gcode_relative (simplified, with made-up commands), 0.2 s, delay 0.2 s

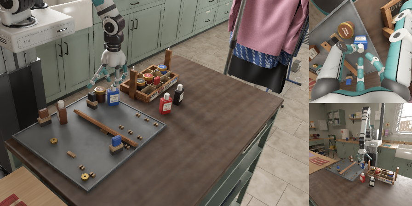R 482 123 1011, 0 1 -100, 100 9 0, 29, tips 0 -22 147, 110 -36 132, 13 18 147, -13 18 147, -113 -37 129. Base. Camera 1215 -725 1683, -43 70 -57, 82 57 9

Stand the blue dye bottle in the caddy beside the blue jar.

G91 G1 X1.1 Y-0.2 Z-10.2 A-0.5 B0.0 C0.0 S28.8
